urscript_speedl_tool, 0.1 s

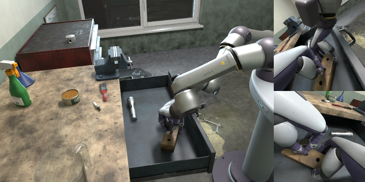R 119 706 754, 4 94 -34, -93 15 32, 53, tips 17 14 137, 25 83 138, 6 84 138, -15 83 134. L 104 666 701, 0 100 0, 44 0 -90, 0, tips 16 -45 136, 23 -53 137, 5 -58 138, -12 -52 134. Camera 738, -4 55 83, 100 7 0

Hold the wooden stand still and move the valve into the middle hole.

speedl(in_tool([0.000, 0.000, 0.000, 0.00, 0.00, 0.00]), a=5) # right
rq_move(163) # right
set_thumb([0.000, 0.000, 0.000]) # right
set_index([0.000, 0.000, 0.000]) # right
set_middle([0.000, 0.000, 0.000]) # right
set_ring([0.000, 0.000, 0.000]) # right
speedl(in_tool([0.000, 0.000, 0.017, 0.00, 0.00, 0.00]), a=5) # left
rq_move(255) # left
set_thumb([0.000, 0.000, 0.000]) # left
set_index([0.000, 0.000, 0.000]) # left
set_middle([0.000, 0.000, 0.000]) # left
set_ring([0.000, 0.000, 0.000]) # left
